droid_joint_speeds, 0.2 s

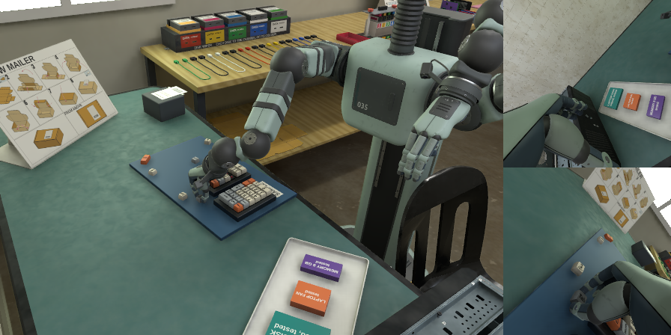R joints 109 -16 11 60 62 -43 62, 579 -201 24, 0 -1 -100, 1 -100 1, 8, tips 13 25 105, 13 53 106, 6 36 63, -8 34 56. L joints 168 52 49 116 74 -19 -33, 440 281 309, 0 0 -100, -100 0 0, 81, tips 13 10 103, 18 -89 104, 3 -89 105, -11 -90 102. Torso joints 594. Base. Camera 1069 532 686, -57 -62 -55, -74 67 2

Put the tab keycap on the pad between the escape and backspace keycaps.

[-0.01, 0.00, 0.00, -0.01, 0.00, 0.00, 0.00, 1.00, 0.000, -0.001, -0.006, 0.002, -0.001, -0.006, 0.000, 0.000, 0.000, 0.000, 0.000, 0.000, 0.00, 0.00, 0.00, 0.00, 0.00, 0.00, 0.00, 0.00, 0.000, 0.000, 0.000, 0.000, 0.000, 0.000, 0.000, 0.000, 0.000, 0.000, 0.000, 0.000, 0.000, 0.000, 0.000, 0.00]
